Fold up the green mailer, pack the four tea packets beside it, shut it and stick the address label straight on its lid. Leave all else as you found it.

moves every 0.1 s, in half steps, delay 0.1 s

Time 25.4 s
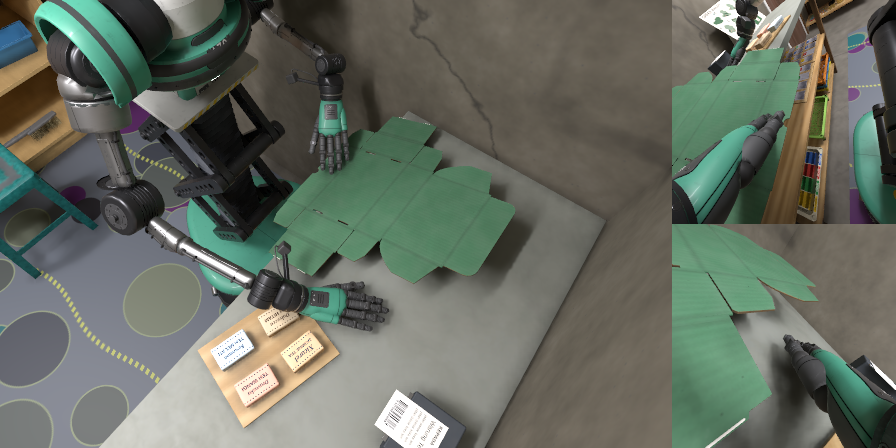C561 R504747323529596498596471494028t555604574i526641601m504653602r482645597l461622587e395696363 L494746445500600503495497600030t555396574i527356597m504345600r482354597l460379587e441694530

R538504524500474497500 Lm500502502r500499499
R554500535500464500500l499501498 Lr501500500
R562500546500460500500 Lm500502502r501501501
R564496552500458500500
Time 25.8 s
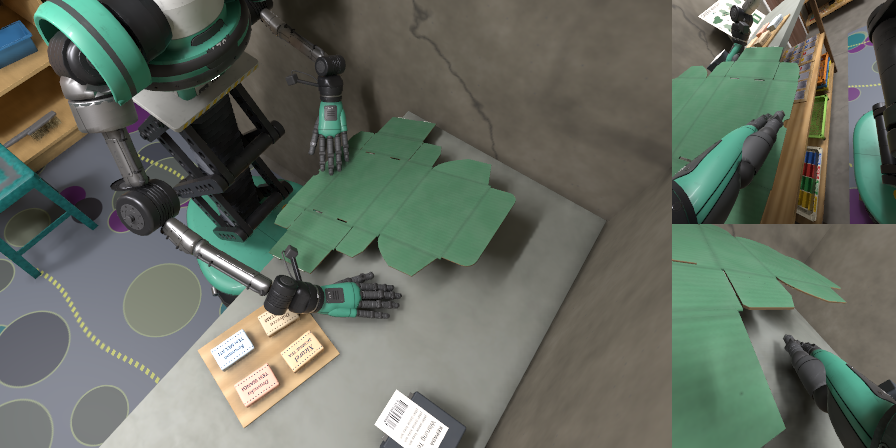C561 R513748329530595505594470514028t555604574i526641601m504653602r482645597l460622587e404694362 L494746445500600503495497600030t555396574i527356597m504346601r482353596l460379587e441694530

R558496554500458500500 Lr500501500
R552496549499464498500 Lm500502502
R540498540500472500500 Lr500503502
R521498522500484500500 L501502502m500502503r500502502
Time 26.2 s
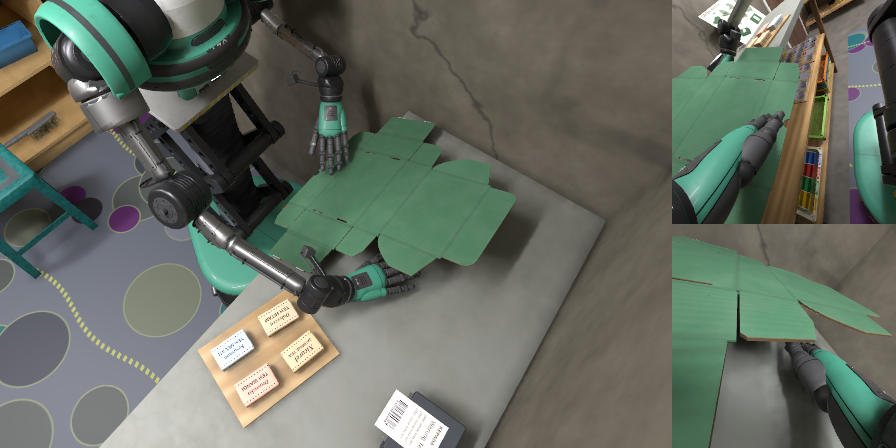C561 R525748340528595513586470540028t555604574i526641601m504653602r482645597l460621588e422686362 L494746445500600503495497600030t555396574i527356597m505347601r482354595l460379587e441694530

R508498507 Lm500502503r500501501
hold
L500500500
L500496500m499501501r500501501
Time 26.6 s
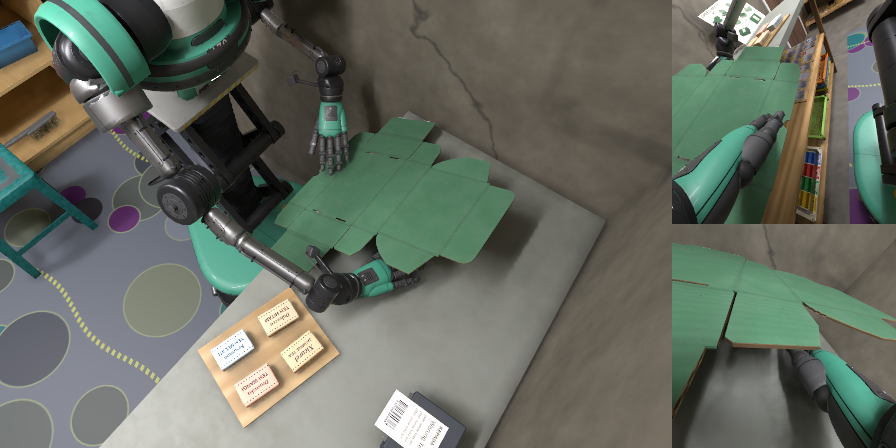C561 R527747342527595514584470544028t555604574i526641601m504653602r482645597l460621588e428683362 L494746445500600503496497600029t555396574i527356597m505347603r482355596l460379587e441694530

L500482500
L500466500r500502503e500502497
L503460498500500500500r500501502e505504496
L513462490497504500500m500500499r500500501e520510493
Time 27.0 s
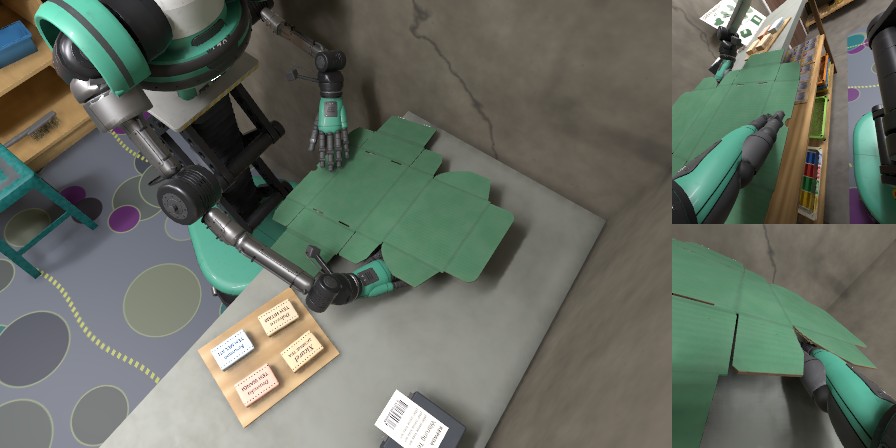C561 R527748342527595514585470544028t555604574i526641601m504653602r482645597l460621588e428683362 L494741445500600503496497600029t555396574i527356597m504348603r483356598l460378587e441694530

L532472473491512502500m500499499e547520482
L553484455482520503500r500499499e573528470
L571490441477526502500m500499499e590530457
R500500500 L579496433477528502500e596528445
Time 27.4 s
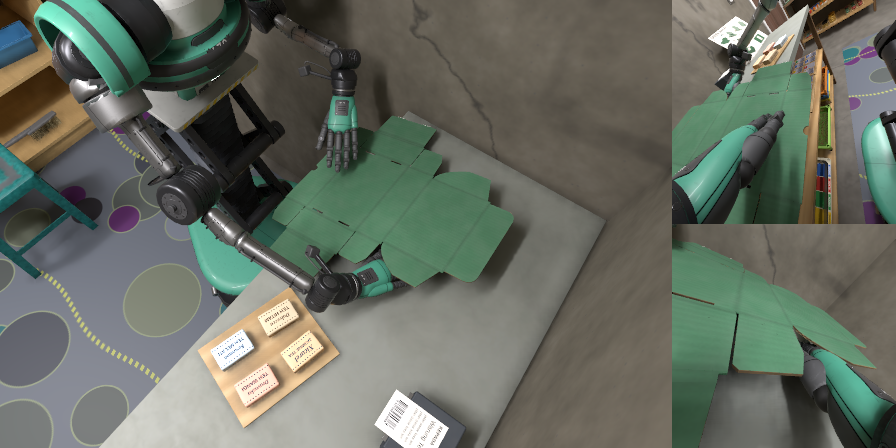C561 R527748342527595514585470544029t555604574i526641601m504653602r482645597l460621587e428683362 L502736437498600494507506600030t555396574i527356597m504347602r483355598l460378587e450698526

L575506426477528502500e591522434
L564518429480524503500e578514431
L547530442487516502500
L528538461493510500500
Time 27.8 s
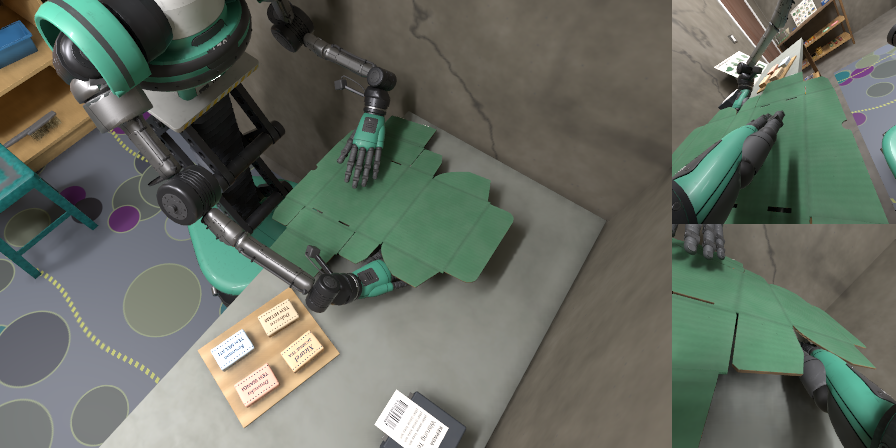C561 R527748342527595514585470544029t555604574i526641600m504653602r482645597l460621587e428683362 L517739422493598480525521594030t555396574i527356597m504347602r482355597l460378587e470703513

L511546482496506501500
L504548495l500498497
Rt501500500 L498546501
Ri501503496 L497544502r499503503l500499499
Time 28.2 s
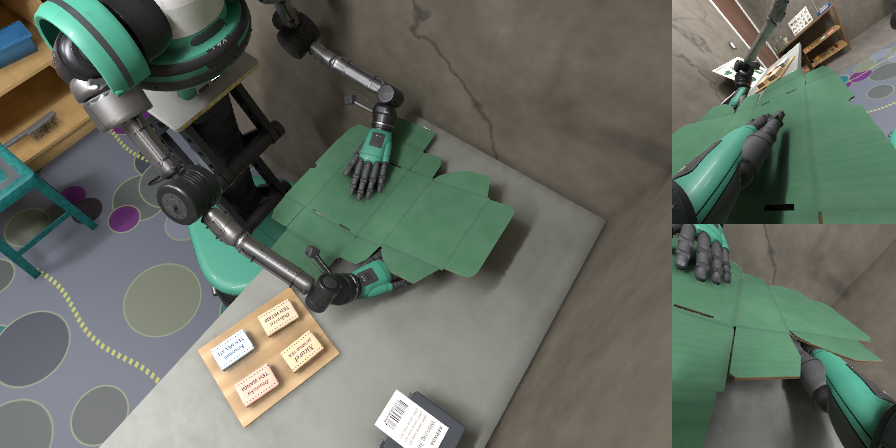C561 R526748342527595514585470544029t555604574i526641600m504653602r482645597l460621587e428683362 L520747417492597475529526592031t555396574i527356597m504344598r483352594l460378586e474704507

Rt499500500i501503495 L497542502m500503503l500500499
R502496503500498500500t499500500i501503495 L497538502i500502502m500503504l500500499
R505488514500492500500i500504494 L495530504r500505507l500500499
R507482530500484500500t499501499i500503494 Lm501505508r500506508l500503503
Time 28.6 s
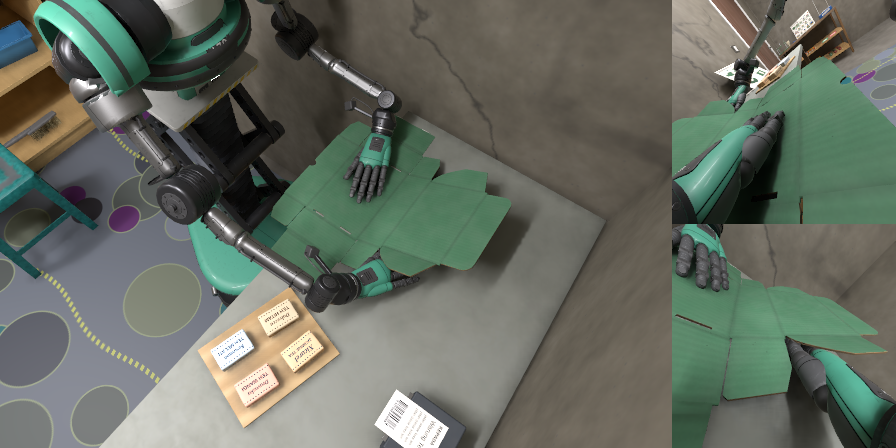C561 R526747342527595514584469545029t554604575i527641600m504653602r482645597l460622587e428683363 L520751417492596472529530591035t555396574i527352591m504341594r482351592l460377585e473704506

R509478551500478500500t500501499i500501498l500502497 Lt499499500m501506509r500507509l500501499
R505476564500476500500 Li500505506m501507509l500500499
R491476564500476500500t503500499i500500499 Lt500499500i500506507m501509511r500507509l500500498
R475478559498480501500t506499499i500500499 Li500506508m501509511r500508509l499500497
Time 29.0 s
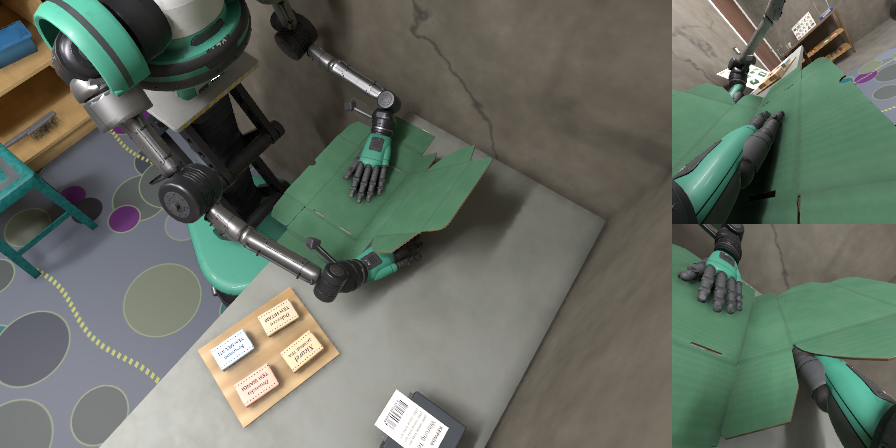C561 R527743353525595519576468557027t551605575i526640601m504653602r482645597l460621587e429683363 L520752417492595470529531591034t555396574i527353591m504341595r482351593l460377585e473704506

R459482551498486501500t506498499i500500499 Lt501501500i500507508m501510512l499499497
R449490549498490501500t504499499i500504495 Lt499500500i500507509m501511513r500508509l500501498
R448504544t506498499 Li500508510m501512514r500510511l500499499
R453516538 Lt499499500i500510512m501512514r500511512l500500501
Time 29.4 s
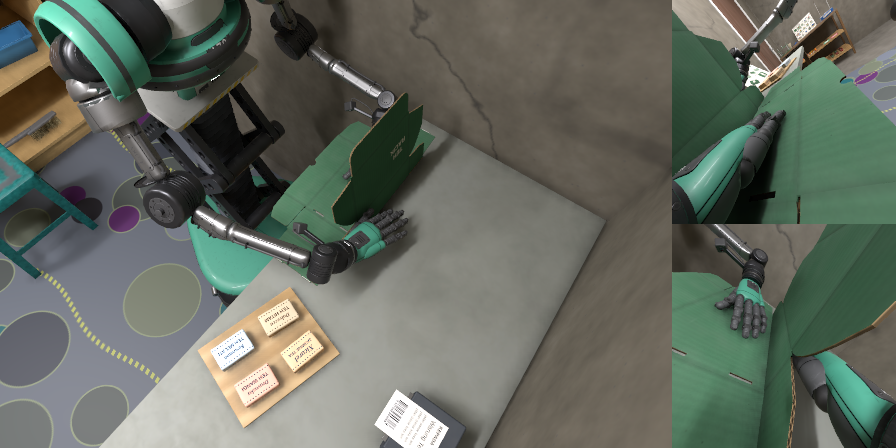C561 R519739363523595521570469564026t552605574i526639602m504653602r482645597l460621587e418690364 L520751417492595470528531591034t557397574i527353592m504342596r482352593l460377583e473704506

R462524529t508497499 Lt499499500m501513515l500499501
R470526520i501503496 Lt499499500m501514515r501512513l500501502
R486518511t506498500 Lt501501500i500510511r501512512
Rt507497501 Lt499500500i500510511m501514515r501512512
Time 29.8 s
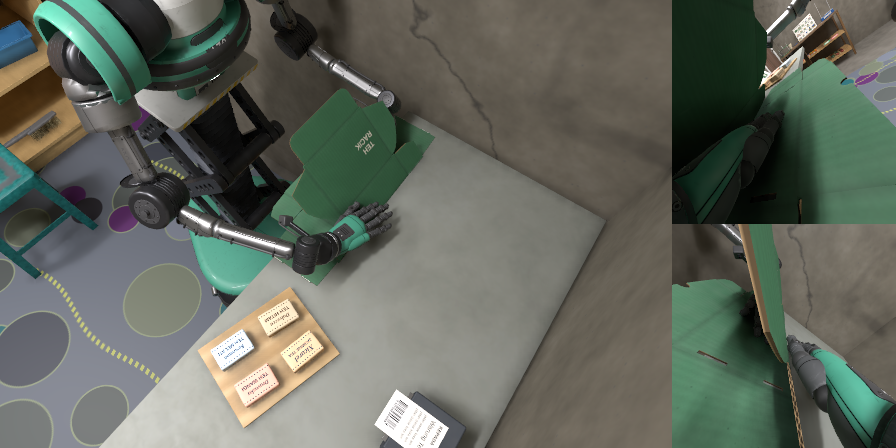C561 R511743369523595521570469564026t550606572i526640601m504653602r482645597l460621587e408696366 L520751417491595470528532590031t555396574i527354594m504343598r482353595l460376584e473704506

Rt509496502 Lt501501500i500510511m501515515r501512512
R498506501 Li500510511m501516515
R502504499t511495503 Li500510511m501516515r501512512
R516494488 L496528508520500497500i500510510m501517516r501512512
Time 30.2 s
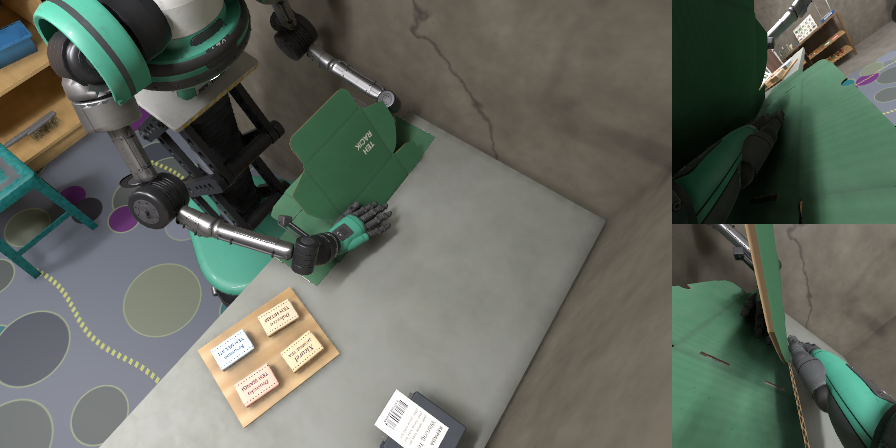C561 R511743369523595522571468563026t549606573i527640601m504653602r482645597l460621587e408696367 L520751416491595469528532590031t556396574i527355596m504345599r482354597l460377585e473704506

R534484475t511494503 Lt499500500m501517516
R554482459t510494502 Lm501517516
R566492448 L497532510i500511510m501517516
R564510439500504500500t504498500 Lt499499501m502518516
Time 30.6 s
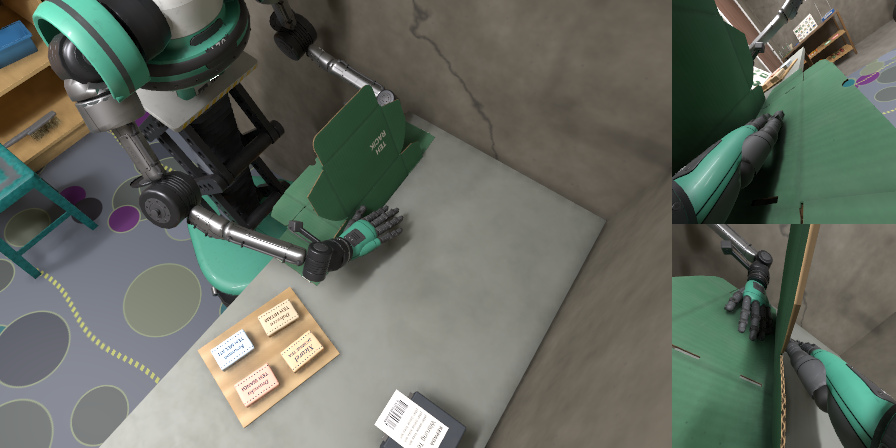C561 R519740363523595521570469564031t561601576i527640601m504653602r482645597l460622587e416692365 L520750416492595469528532590030t555396574i527356597m504346601r482355598l460377585e473704506

R543524435498512501500t500500499
R496520428497528502500t498502499 Lt501500500m501518516
R451510422495542504500 Li499511510m501518517
R425502421496550508500t497503499e376550476 Lt501500500i499511511
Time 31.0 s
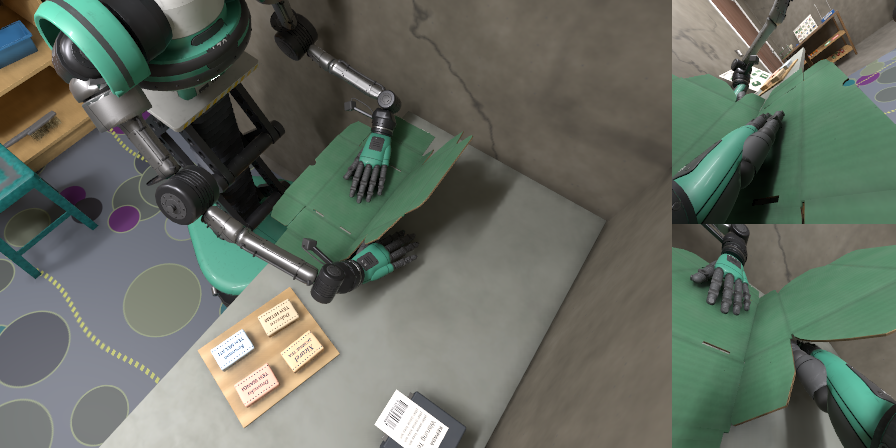C561 R523743348524596517579471554032t562601575i527640601m504653602r482645597l460622587e427684363 L520750416491595469528533590029t555396574i527357597m505346601r483356598l460377585e472704506

R422494426496554511500t494503500e379534476 Li499512511
R421488435495556516500e388518482
R419478446496554521500e399506486 Li499511510r501510509
R416470471496546521500t501500500 L498530511i499511511m501518516
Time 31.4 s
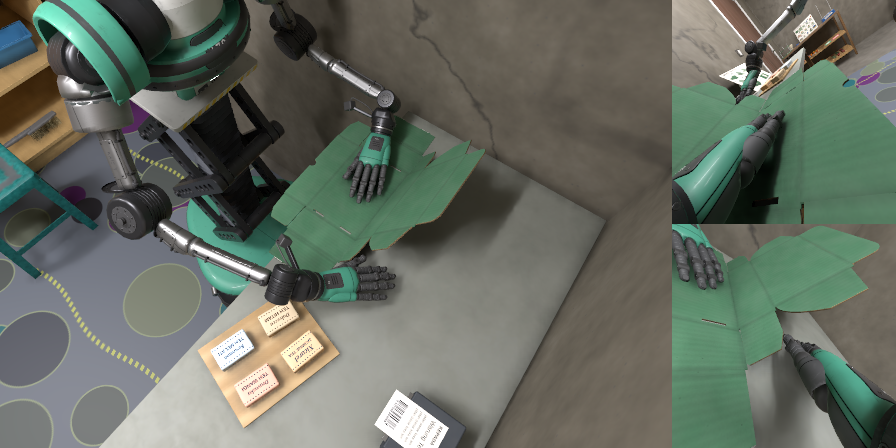C561 R505741332519598504596481519029t557603575i527641601m504653602r482645597l460622587e401692358 L520750416492595469528532590029t556396574i527358597m504346602r482356599l460377585e472704506

R414470502497534520500t501500500 L498520511r501509509
R417470535499516516500 L497500510
R420472560501502512500 L497478510i499509509r501508508
R421472572502496509500t498501500 L499462506518502497500
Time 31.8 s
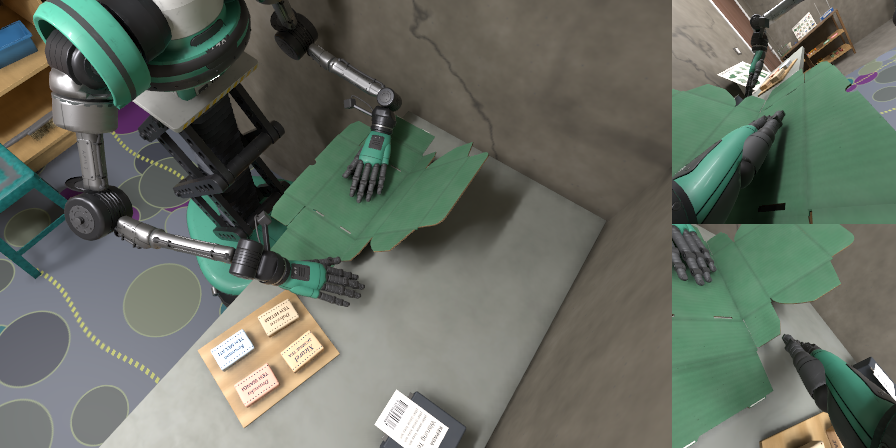C561 R486734335508600499600492499029t557603575i527641601m504653602r482645597l460622587e381692357 L520748416492596472528529591024t556396574i526362603m504351607r482361603l460377585e473704506

R421472575502494509500 L498448494516506495500i500502502r501500500
R421472575502494509500 L496430475520514493500i501493493m501504503r500494494e544494475
R421476575502492506500t501500500 L496422458523520490500i501491491m500491492r499492492
R423488578502486503500e422466519 L496424448524526489500i501492491m499486488r499493492
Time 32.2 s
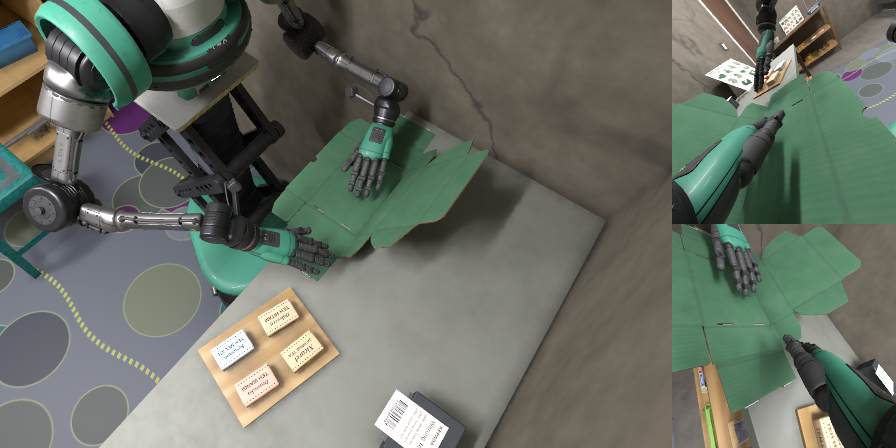C561 R469728351503600499600497503028t556604575i527641601m504653602r482645597l460622587e363687359 L519735414494598483536518592018t556396574i526363604m505363617r483361604l460377585e478703505

R427498583503480498500t499500500e424462525 L496434448523526490500m499487488
R428508587504476495500t497501500e422454526 L498454464516518495500i500498498m499492492r500498498
R431516587504474492500e426448525 L498476481509510498500m500496496
R437518590512474489500t496502500e437446523 L500490493
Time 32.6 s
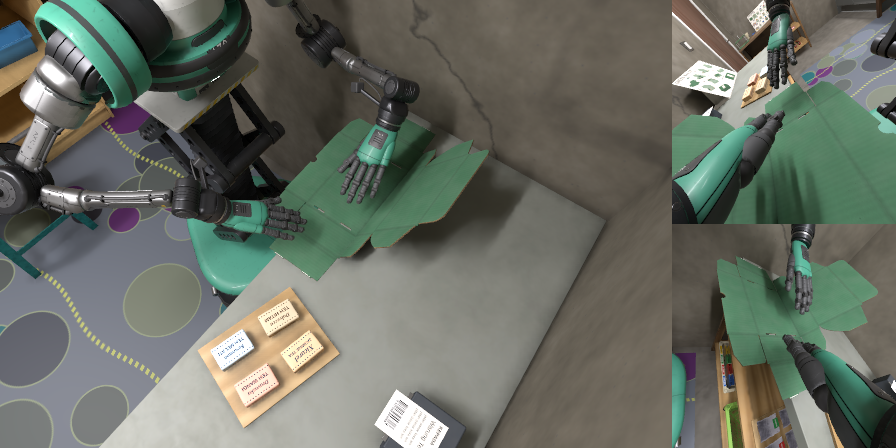C561 R453728369506600501598494518028t555604575i527641601m504653602r482645597l460622587e346678364 L519723405498600499551502586028t556396574i527357597m504348603r482355597l460377585e492699493

R443522591519474488500t501500500l500501498e451448515 L500496497m500499499
R451526592530476487500 L500500500500500500500
R462526586536480488500l499502497
R472522569532486489500t502499500l499502497
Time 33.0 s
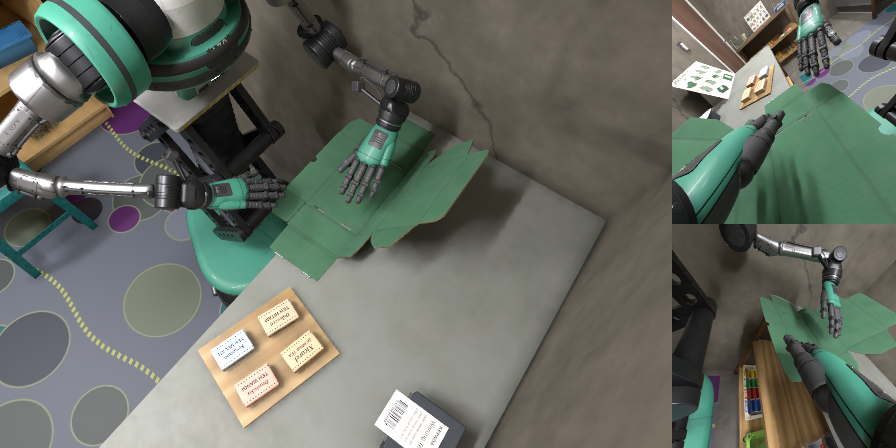C561 R442732389514597519592480534028t555604574i527641601m504653602r482645597l461621588e335667367 L519722405498600499552502585029t556396574i527357597m504347602r482355598l460377585e493698491

R480518550524490492500t501500500
R489510528515494496500
Rt499500500
hold
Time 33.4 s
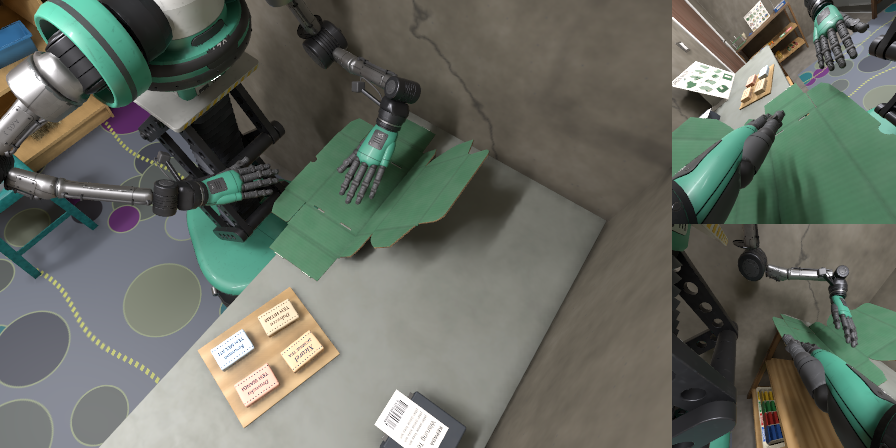C561 R439735399518592534589470536029t557604574i527641601m504653602r482645597l460621588e334665367 L519722404498600499552502585029t556396574i527357597m504347602r482355598l460377585e493698491

Rt497501500
Rt494502500
Rt498501500 Lt512510505i499505506m500503503
Rt502499500 Lt523535522i497515515m500514512r501506507l501502502
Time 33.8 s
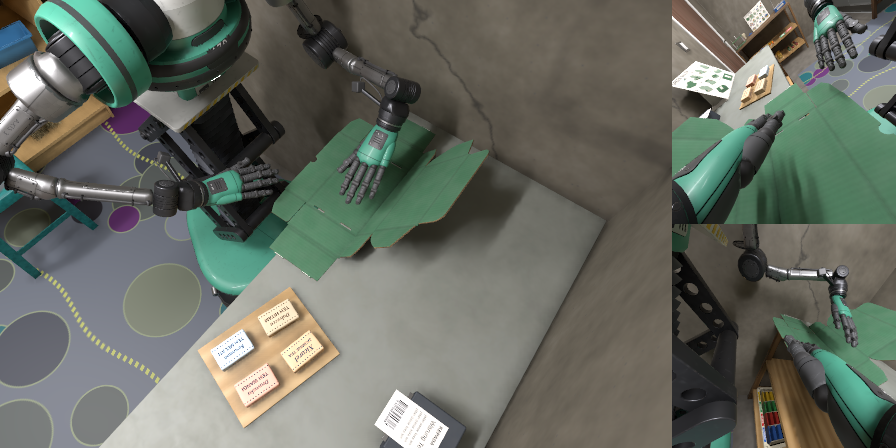C561 R439735399517592534589470536027t552605574i527641601m504653602r482645597l460621588e334666367 L519722404498600499552502585029t556396574i527357597m504347602r482355598l460377585e493698491

Lt513565539i495530523m500524517r503515514l504506508
Lt477587546i495531521m500533518r504528520l509514514
Rt501500500 Lt442585530i497521512m499529512r504530517l510515514
Lt446557512i499511505m499520507r502519509l507510508
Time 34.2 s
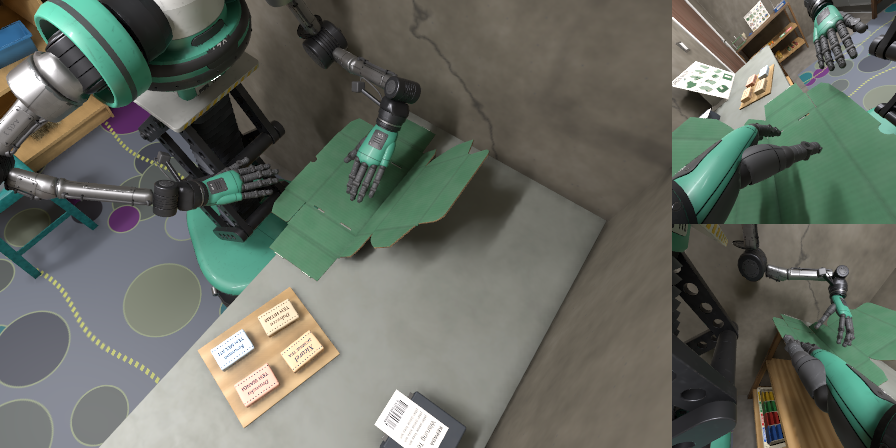C561 R439735399517592534589470536029t556604574i527641600m504653602r482645597l460621588e334666367 L519723404498600499552502585072t563469619i522387621m504376621r486376615l466386595e493698491

Lt471529499m500513502r501512504l504506504
Lt492512497
Rt501500500 Lt494504499
hold
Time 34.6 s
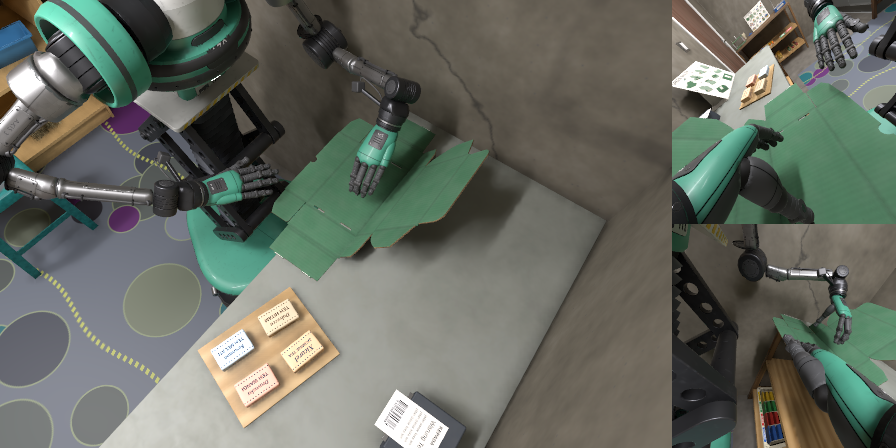C561 R439735399517592534589470536029t556604574i527641600m504653602r482645597l460621587e334666367 L519723404498600499552502585096t521512623i521394624m504394625r487393621l471395602e493698491

hold
L500504500t498497501i500503501m500503500r500503500l500501501
Rt498501500 L503508500499498498500t499494502i500508502m500502500r500506500l500504503
R499508506503498500500 L503510500t500481504i499514503m500506501
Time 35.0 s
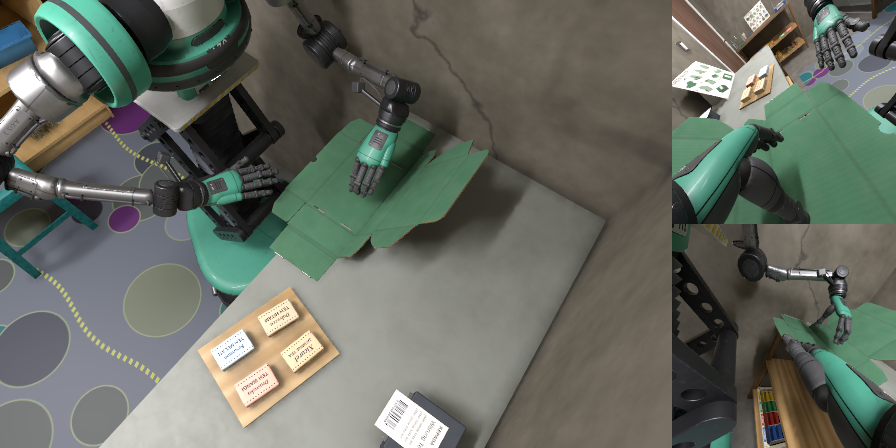C561 R439735399517592534589470536029t558603574i527641600m504653602r482645597l460621587e334666367 L519723404499600499552502585096t515511623i521395624m504395625r487395621l472396602e493698491

R497520512509496498500 L503510500500498500500t500494501i500506501l500502501
R496542525516492495500t501500500 L501512502500498500500m500505500r500504500l500501501
R503564538522490493500 L501512502t500504498i500500499m500504500r500506500l500503502
R523576540516494495500 L502514503500498500500t500500499i500502500m500504500r500506500l500506503
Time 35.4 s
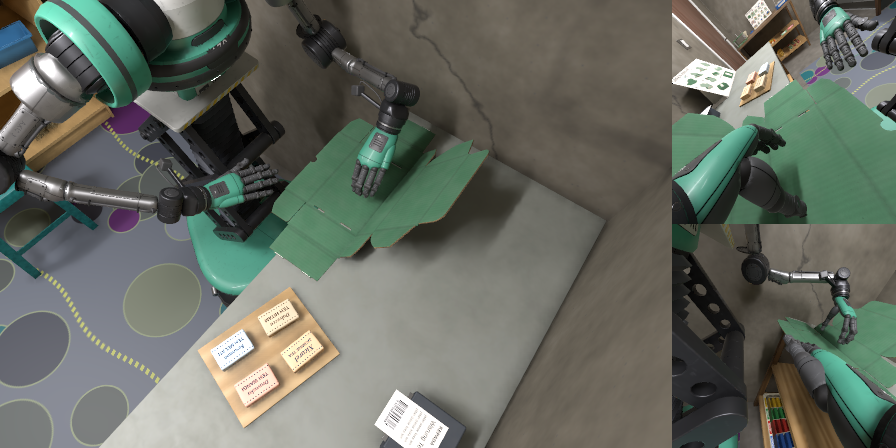C561 R438742403517589543587466536029t557604574i527641600m504653602r482645597l460621587e335671370 L520726405499600499551502586085t515502625i521403626m504401626r487401621l472399604e492699492

R545574539508498497500t499500500 L504520502t500498500i500503500m500505500r500504500l501504502
R567552532 L503536500t500498500i500501500m500501500l501503501
R580528523t498501500 L502550499t500486501i500506500m500503500
R580520513t499501500 L500548500t500499500i500499500m499500500
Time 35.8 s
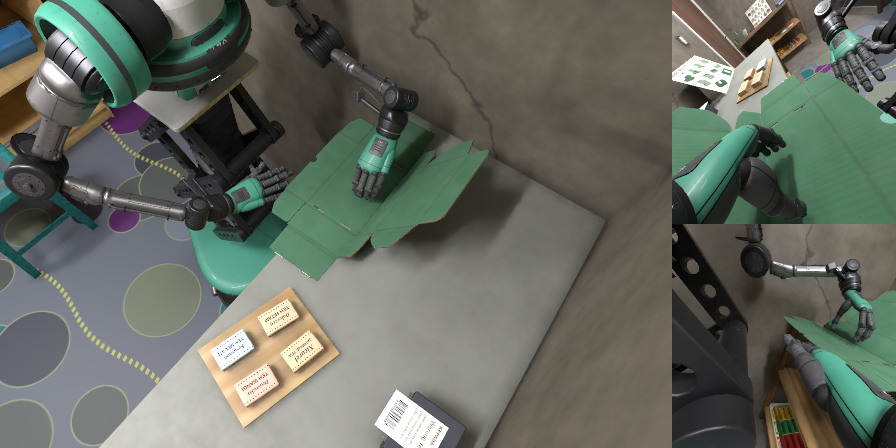C561 R449755411518586549585462536029t557603574i527641600m504653602r482645597l460621587e345687378 L520732405499600499550502587080t515501625i521406626m504405626r487406621l473405607e491699492

R573518507499500498500t499501500r500500499 L500538500t500489501i500505501m500505500
R555500513494500495500t499500500r500500499 L500532503t500504499i500498499m500501499
R538480524487500492500r500500499 L501534504t499503499i500499499
R520458533477498490500t497501500r500500501 L502536506t499499500
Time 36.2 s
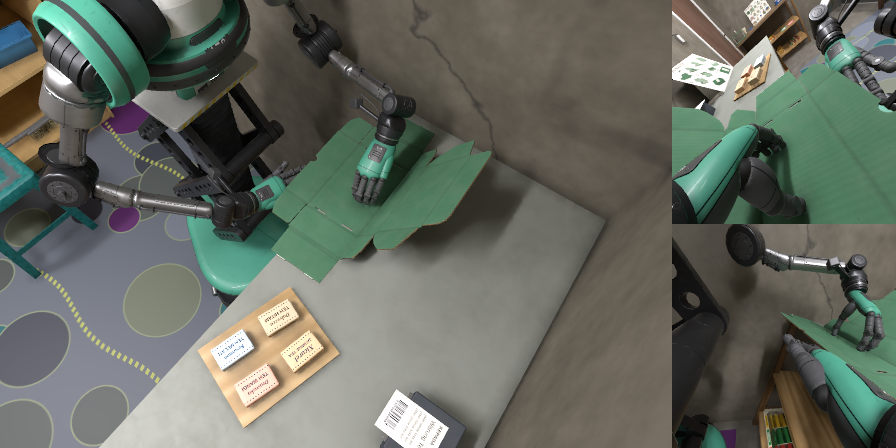C561 R462757414520587546584461537029t557604574i527641600m504653602r482645597l460622587e357696380 L520735404500600498550501587075t516498625i521408626m504408625r487406621l473405607e490699492

R508442537469498486500t499500500r500500501 Lt500493501i500503501m500501501
R518434524464498482500 Lt499494501i500502501
R536438505465496484500e501508524 Lt499496501i500501501m500500501
R553448480478498491500t501500500l500502497e526520515 Lt499497500i500501500
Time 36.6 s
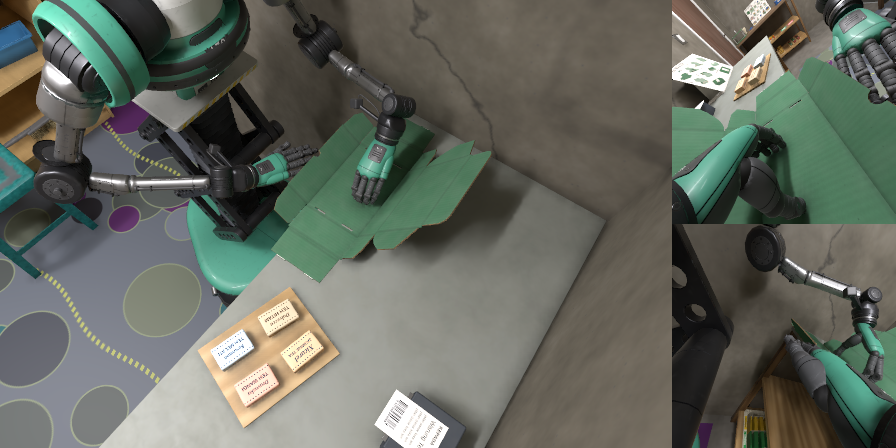C561 R466746420529592527579461548029t555604574i527641600m504653602r482645598l461620589e354695381 L520735404500600498550501587075t516498625i521408626m504407625r487406621l473405607e490699492

R561460461490500497500 Lt499498500
R565480451496500501500l498505493 Lt499499500i500500499
R563498445497500502500l496506492
R555512446498500504500l495506491 Lt499499500
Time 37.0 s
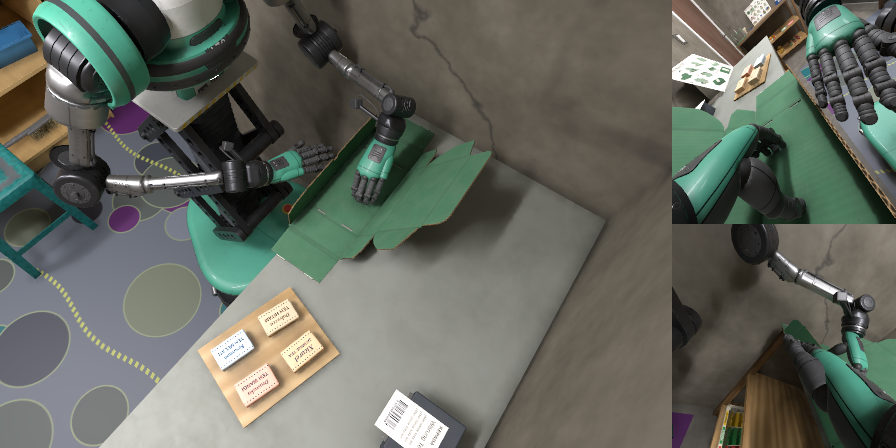C561 R478740412531593520578464551028t556604574i527641600m504653602r482645598l465619590e362699382 L520735404500600498550501587076t516499624i521408625m504408625r487406621l473405607e490700492

R542520453l495504492 L503534508500500503500i500499501m500499501
R526518468l494503493 Lt499500500
hold
Rl494499499
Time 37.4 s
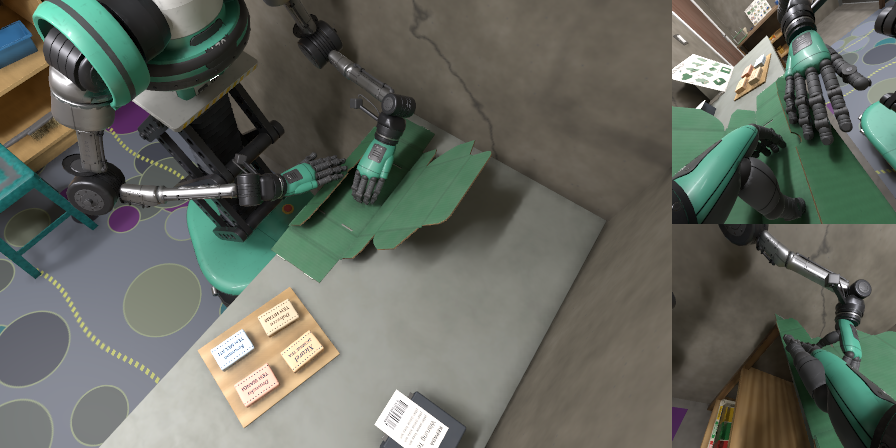C561 R484742405530594519578465552028t556604574i527641600m504653602r483645598l463624582e370701377 L520735404500600498550502587076t516498624i521408626m504407625r487406621l473405607e490700492

Rr499501499l494499499 L502534506501500502500
Rr500500499l494499500
Rl495499501
R497498502r500499500
R482488519502500503500l496499502
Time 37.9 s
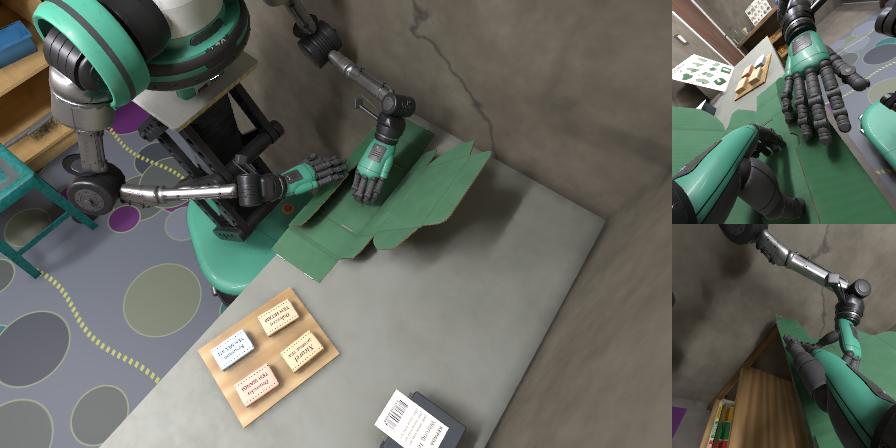C561 R484742405530594518578465552028t556604574i527641600m504653602r483645597l459624580e370701377 L520735404500600498550502587076t515498624i521408626m504407625r487406621l473405607e490700492

R471478522l497499502e471494512
R466470508501500504500l499499502e468490504
R474460475497500510500l499499502e481486482
R486448435492500516500l500499502e503484458
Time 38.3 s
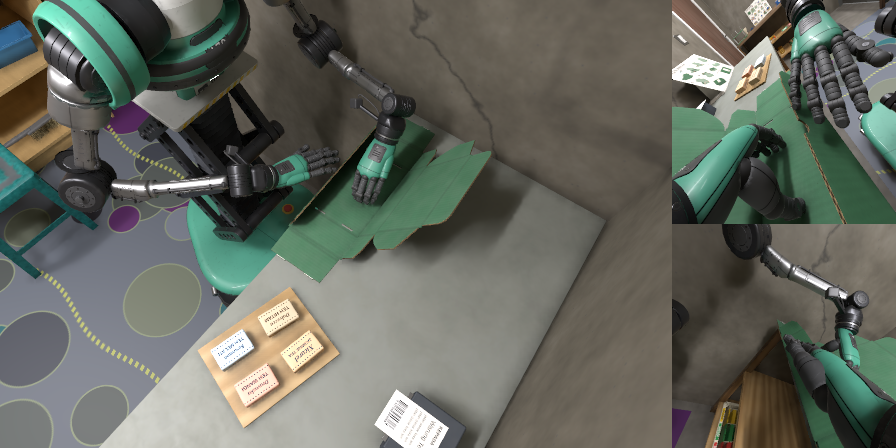C561 R478737409530594519578465552028t556604574i527641600m504653602r482644597l457623583e365699379 L520735404500600498550502587076t515498624i521408626m504407625r487406621l473405607e490700492

R497446407490500520500r499499501l502499502
R502452396488498521500r499500500l504500501
R504460392487498522500i500500499
R504464389485498524500r500501500
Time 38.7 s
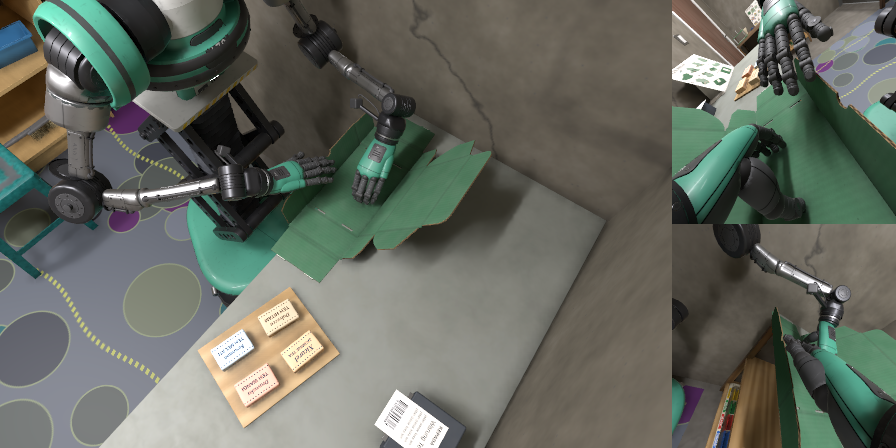C561 R476726392518598512581479555029t556604574i527641600m504653602r482644598l458623585e367695368 L520735404500600498550502587076t516498624i521408626m504407625r487406621l473405607e490700492

R504468389484498525500
R501472389484498525500i500504495
R498478388484500525500
R497482390482500526500
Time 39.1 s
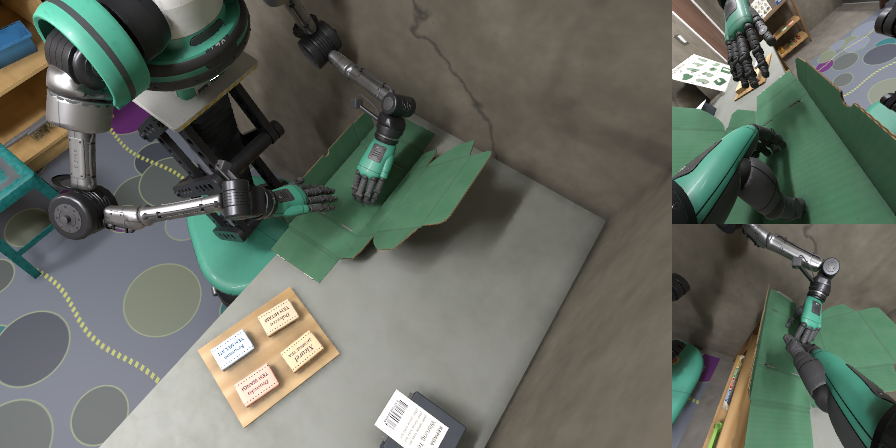C561 R475719368501600500582499557027t556604574i526639602m504653602r482645597l460623585e376689355 L520735404500600498550502587076t516498624i521408626m504407625r487406621l473405607e490700492

R502490390482500526500
R519500393484500522500
R543514400491500514500
R563530415496498505500
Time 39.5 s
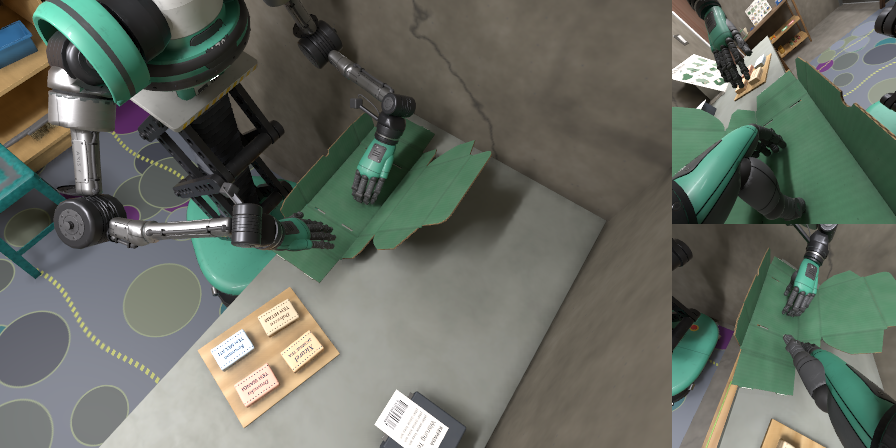C561 R474716344483598488580521556028t556604574i526641601m504653602r482645598l460623585e386682346 L520735404500600498550502587076t516498624i521408626m504407625r487406621l473405607e490700492

R575540431499494498500
R577544447502490496500
R575544461502488493500
R576544471502488493500
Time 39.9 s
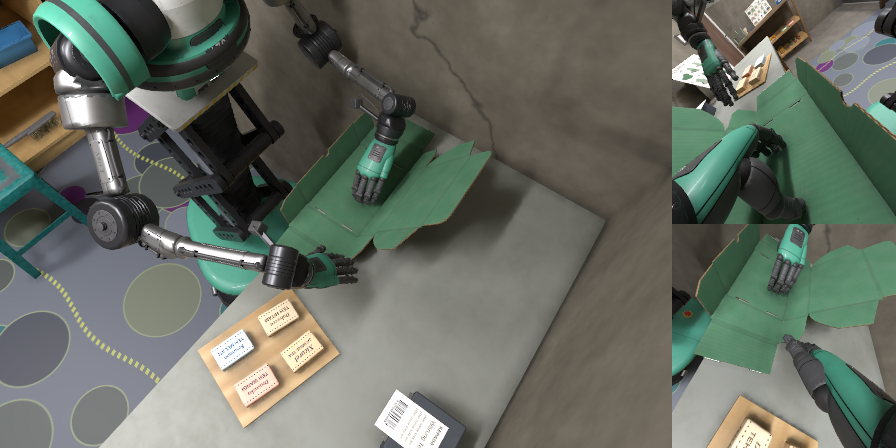C561 R488723328481597488578522559028t556604574i526641601m504653602r482645598l460623585e404679346 L520735404500600498550502587076t516498624i521408626m504407625r487406621l473405607e490700492

R561542491501490494500
R538538524
R514530545
R499518551
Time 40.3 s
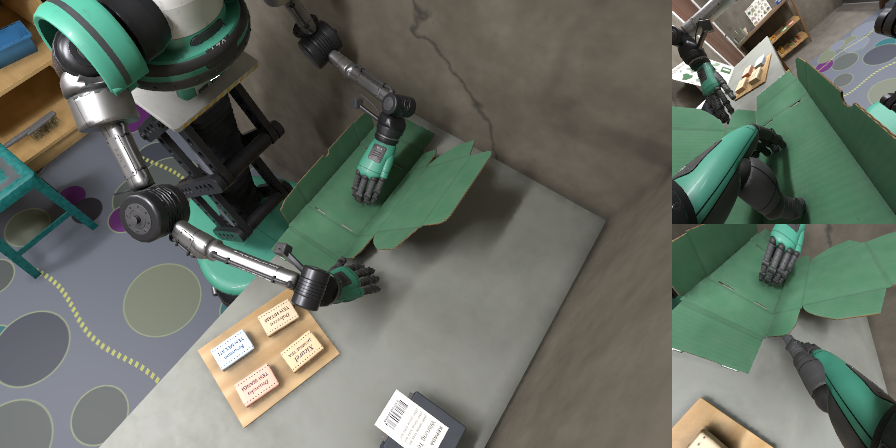C561 R499731327485598488574519564028t556604574i526641601m504653602r482645598l460623585e416678349 L520735404500600498550502587076t516498624i521408626m505407625r487406621l473405607e490700492

R479502546502502499500
R460484540505504496500
R453476543506506495500
R457476553505510494500i502503495
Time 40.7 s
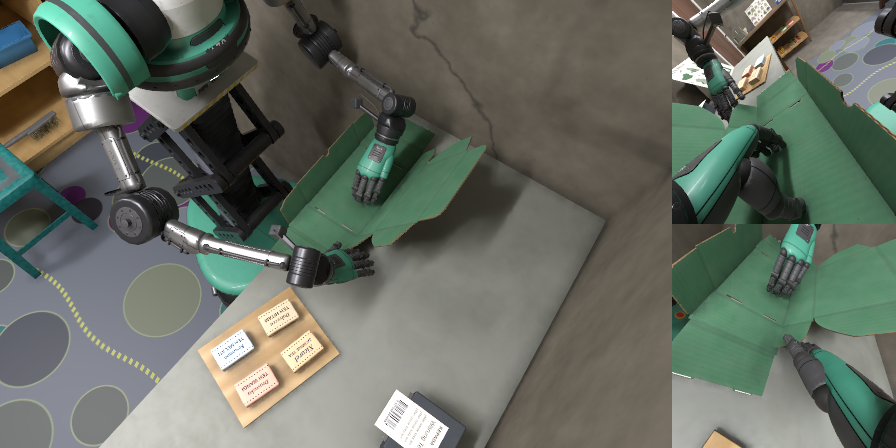C561 R495731337487599489576517563028t556604574i525641601m504653602r482645598l460623585e407683350 L520735404500600498550502587076t516498624i521408626m505407625r487406621l473405607e490700492

R471482564507508492500i502504494
R486488571508504494500
R501496572508500494500i503504493
R514508572507498492500i503504493
